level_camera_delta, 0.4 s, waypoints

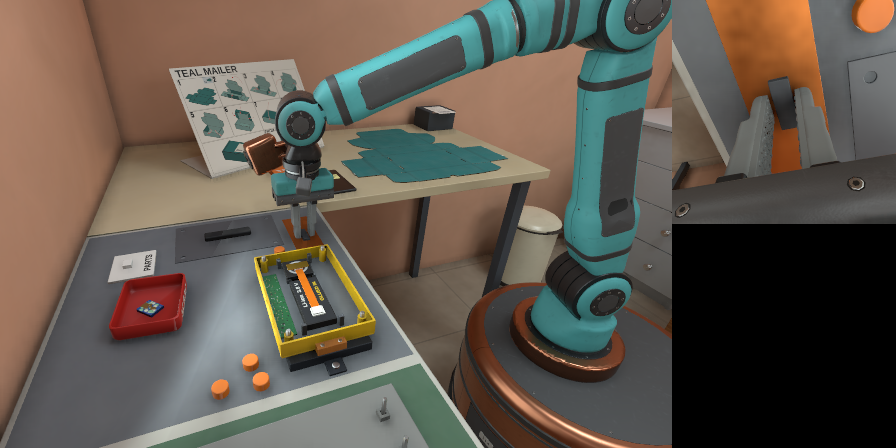R -58 381 647, 1 100 0, -94 1 -34, 18. Base. Camera 395, 1 49 87, 100 -2 0

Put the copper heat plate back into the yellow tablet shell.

R500485499500500500482
